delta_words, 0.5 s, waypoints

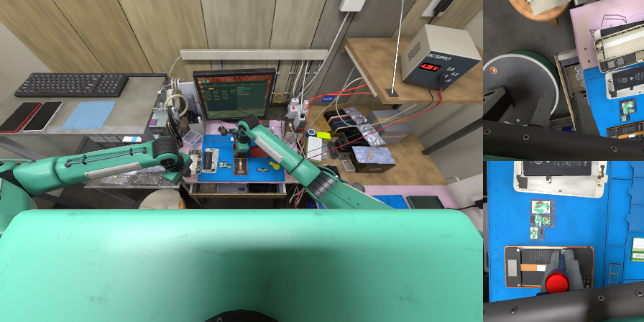R -31 703 452, -29 96 -2, -21 -4 98, 6. L -236 629 274, -1 100 0, 42 0 91, 27. Base. Head 0 60. Camera 765, 0 87 50, 100 0 0

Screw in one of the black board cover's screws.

R right 1 down 6 tipnear 1 cw 4 close 6 L right 0 B500500500
